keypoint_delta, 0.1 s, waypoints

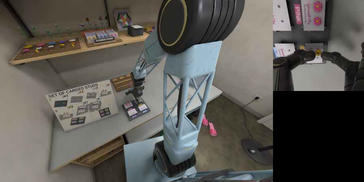R 1 669 529, -2 100 6, -43 -6 90, 12, tips 0 -19 158, 30 113 166, 0 16 160, -30 113 166. Base. Camera 1496, 0 72 69, 100 0 0

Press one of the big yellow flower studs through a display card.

R500502500495499510505500489t500502499i500500499m500497499r500500500 B501500500
